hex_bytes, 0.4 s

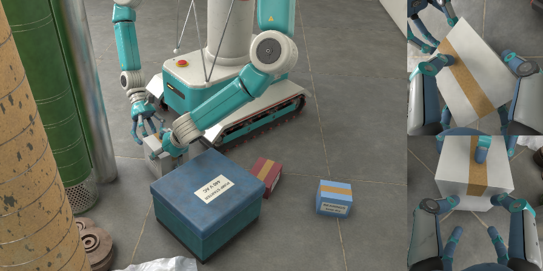R -179 763 970, 32 65 -69, -92 38 -7, 66, tips 0 -40 123, 40 0 123, 0 40 123, -40 0 123. L -111 744 876, -34 79 51, 83 0 56, 100, tips 0 59 124, 49 0 123, 0 -55 123, -60 0 123. Camera 840, 0 61 79, 100 0 0

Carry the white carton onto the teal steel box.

8008008008008008007938008008008008008008008008008008008008008008008008008006048006DA7F56978007BE8009867CC98E8007E6
